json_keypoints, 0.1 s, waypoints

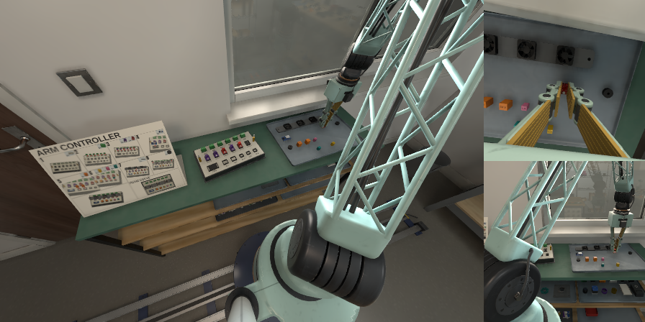R 577 -480 873, 0 0 -100, 4 -100 0, 13. Base. Camera 49 187 1495, 55 -18 -82, -31 -95 0
{"arm": {"points": [576.9, -479.7, 993.2, 576.1, -463.6, 873.2, 577.3, -496.2, 873.2]}, "base": [0.0, 0.0, 0.000]}

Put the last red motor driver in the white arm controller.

{"arm": {"points": [575.9, -468.3, 1040.1, 575.3, -455.4, 920.0, 576.4, -482.3, 920.1]}, "base": [0.0, -0.4, 0.000]}
